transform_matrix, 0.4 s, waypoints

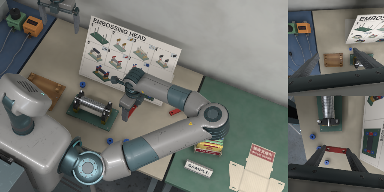R 437 -201 114, 0 0 -100, 100 -6 0, 75. L 549 210 293, 0 0 -100, 22 -98 0, 128. Base. Camera -295 -490 1617, 48 16 -86, 47 -87 10
right matrix: 0.064 0.998 0.002 0.437 0.998 -0.064 -0.001 -0.201 -0.001 0.002 -1.000 0.114; gripper: 0.075
left matrix: 0.976 0.216 0.003 0.549 0.216 -0.976 -0.001 0.210 0.002 0.001 -1.000 0.293; gripper: 0.128
base: 0.000 0.000 0.000

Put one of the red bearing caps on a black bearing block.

right matrix: -0.104 0.995 -0.004 0.406 0.995 0.104 0.004 -0.110 0.005 -0.004 -1.000 0.142; gripper: 0.065
left matrix: 0.976 0.216 0.003 0.549 0.216 -0.976 -0.003 0.211 0.002 0.003 -1.000 0.293
